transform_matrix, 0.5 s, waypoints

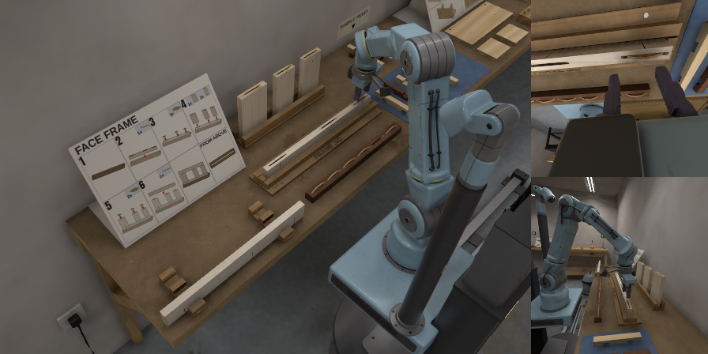R 456 -193 110, 6 0 -100, 13 -99 1, 44. Base. Camera -240 849 1158, 47 -44 -76, -69 -73 0
matrix: 0.991 0.126 0.055 0.456 0.126 -0.992 -0.002 -0.193 0.055 0.009 -0.998 0.110; gripper: 0.044
base: 0.000 0.000 0.000

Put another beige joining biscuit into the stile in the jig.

matrix: 0.754 0.656 0.030 0.401 0.656 -0.755 0.008 -0.120 0.028 0.014 -1.000 0.111; gripper: 0.014
